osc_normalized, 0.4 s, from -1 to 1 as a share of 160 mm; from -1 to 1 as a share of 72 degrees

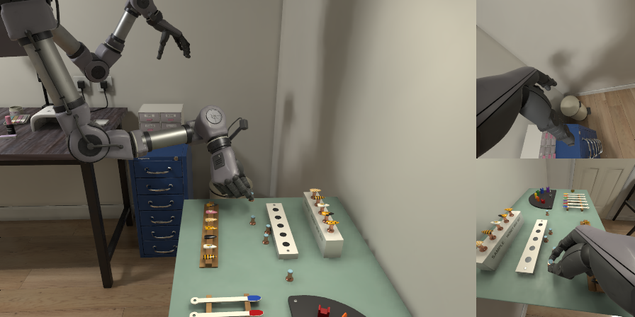R 468 -459 854, 49 -24 -84, -60 -79 -12, 0, tips 15 38 125, 21 57 126, 5 43 69, -12 41 61, -27 38 55. L 523 215 1116, 0 0 -100, -100 0 0, 96, tips 15 12 123, 26 -105 124, 5 -106 125, -16 -106 122, -40 -102 103. Base. Camera 36 -1140 1331, 46 78 -42, 87 -50 2

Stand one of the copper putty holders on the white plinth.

[0.167, -0.193, 0.023, 0.000, -0.001, -0.015, 1.00, 0.000, 0.000, 0.000, 0.000, 0.000, 0.000, 0.000, 0.000, 0.000, 0.000, 0.000, 0.000, 0.000, 0.000, 0.000, 0.000, 0.000, 0.000, 0.000, 0.000, 0.000, -1.00, 0.000, 0.000, 0.000, 0.000, 0.000, 0.000, 0.000, 0.000, 0.000, 0.000, 0.000, 0.000, 0.000, 0.000, 0.000, 0.000, 0.000, 0.000]
